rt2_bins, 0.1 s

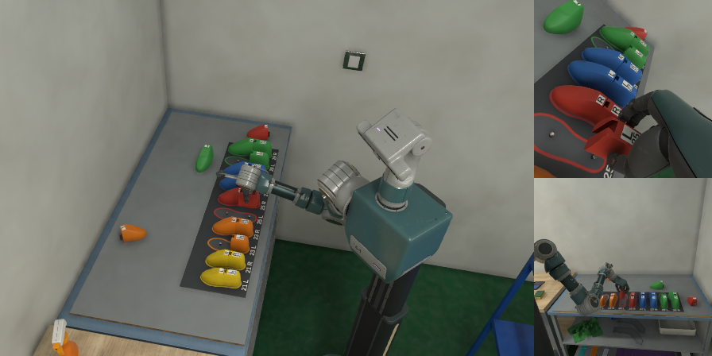R 52 -602 131, 0 -1 -100, -72 -70 1, 32, tips 15 23 124, 24 70 126, 7 70 125, -10 42 56, -22 41 51. Base. Camera 873 515 1519, -46 -57 -68, -81 58 7

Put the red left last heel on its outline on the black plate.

0 129 129 120 127 128 128 208 128 128 128 128 128 128 128 128 128 128 128 128 128 128 128 128 128 128
